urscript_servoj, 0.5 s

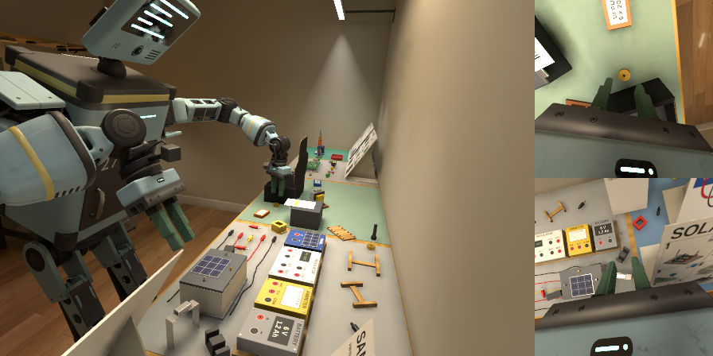R joints 82 66 -56 136 -123 91 62, 452 -291 243, 56 -4 -83, 0 -100 5, 27. L joints 118 74 -121 93 -89 66 -108, 437 506 70, 0 -1 -100, -81 59 0, 40. Torso joints 462. Base. Camera 718 -717 505, -25 93 -29, 96 27 5
servoj([1.4282, 1.1503, -0.9699, 2.3803, -2.1498, 1.5969, 1.0752]) # right
rq_move(193) # right
servoj([2.0530, 1.2983, -2.1184, 1.6274, -1.5489, 1.1554, -1.8850]) # left
rq_move(163) # left
set_torso([0.462])
set_base([0.000, 0.000, 0.0000])

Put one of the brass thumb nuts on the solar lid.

servoj([2.0233, 1.2861, -2.1218, 1.6123, -1.5523, 1.1227, -1.8890]) # left
set_base([0.000, 0.000, -0.0002])
